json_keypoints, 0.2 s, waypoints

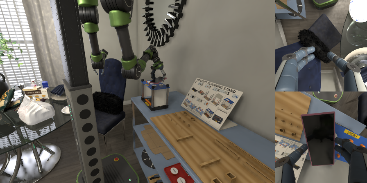R 513 -58 290, 11 4 -99, -24 97 1, 69, tips 0 -44 145, 12 42 146, -12 42 146. L 248 639 253, 0 0 -100, -93 37 0, 32, tips 0 25 145, 12 -25 146, -12 -25 147. Base. Camera -256 -867 582, 53 77 -34, 82 -57 -2
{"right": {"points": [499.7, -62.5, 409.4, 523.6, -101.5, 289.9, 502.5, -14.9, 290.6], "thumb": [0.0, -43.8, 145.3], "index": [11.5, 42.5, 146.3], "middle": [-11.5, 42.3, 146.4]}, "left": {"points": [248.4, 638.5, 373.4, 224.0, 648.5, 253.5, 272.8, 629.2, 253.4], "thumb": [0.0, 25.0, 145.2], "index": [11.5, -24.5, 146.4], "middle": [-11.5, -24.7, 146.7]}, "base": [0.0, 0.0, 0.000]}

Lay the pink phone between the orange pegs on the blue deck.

{"right": {"points": [539.4, 5.6, 415.6, 557.8, -25.3, 295.2, 517.6, 37.5, 296.1], "thumb": [0.0, -32.1, 144.3], "index": [11.5, 33.0, 145.5], "middle": [-11.5, 32.5, 145.4]}, "left": {"points": [248.2, 638.7, 373.3, 223.8, 648.7, 253.3, 272.8, 629.3, 253.3], "thumb": [0.0, 25.2, 145.2], "index": [11.5, -24.6, 146.3], "middle": [-11.5, -25.3, 146.7]}, "base": [0.1, 0.0, 0.000]}
